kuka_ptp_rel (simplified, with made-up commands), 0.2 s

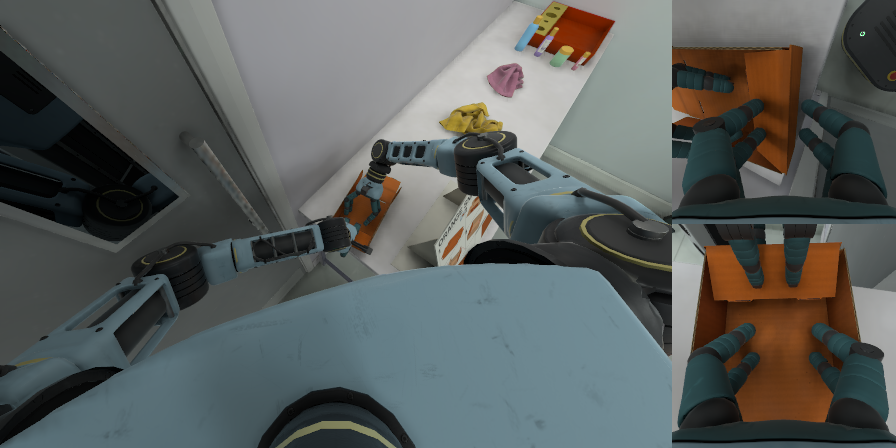R joints 58 31 -104 47 128 -72 -42, 409 -191 28, -43 48 -77, 74 67 0, 58, tips 19 -37 131, 19 37 131, -19 37 131, -19 -37 131. L joints 44 4 -98 85 28 -63 48, 336 -125 44, 25 -27 -93, -64 67 -37, 38, tips 18 26 131, 19 -29 132, -19 -29 131, -19 26 131. Torso joints 840. Base. Head -17 66. Camera 104 -16 717, 39 -12 -91, -30 -95 0

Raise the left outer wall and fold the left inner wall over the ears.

R: PTP_REL {A1 0.31, A2 0.60, A3 -0.05, A4 1.09, A5 -0.13, A6 0.16, A7 0.46}
R: GRIP(57.9)
R: SET_middle({middle_x 0.0, middle_y -0.9, middle_z -0.7})
L: PTP_REL {A1 -0.43, A2 0.97, A3 -0.30, A4 1.32, A5 -3.00, A6 1.53, A7 1.64}
L: GRIP(20.7)
L: SET_index({index_x 0.0, index_y 1.0, index_z -0.1})
L: SET_middle({middle_x 0.0, middle_y 1.3, middle_z -0.2})
